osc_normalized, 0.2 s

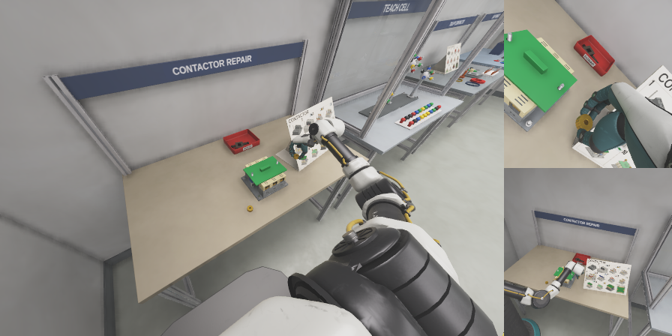R 473 -560 154, 0 0 -100, 98 22 0, 20, tips 15 30 124, 24 65 125, 6 64 125, -10 43 56, -22 42 50. Base. Head -32 46. Camera 60 -49 708, 59 -36 -72, -52 -85 0

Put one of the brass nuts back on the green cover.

[0.071, 0.110, -0.002, 0.002, 0.000, 0.224, 0.89, 0.000, 0.000, 0.000, 0.000, 0.000, 0.000, 0.000, 0.000, 0.000, 0.000, 0.000, 0.000, 0.000, 0.000, 0.000, 0.000, 0.000, 0.000, 0.000, 0.000]
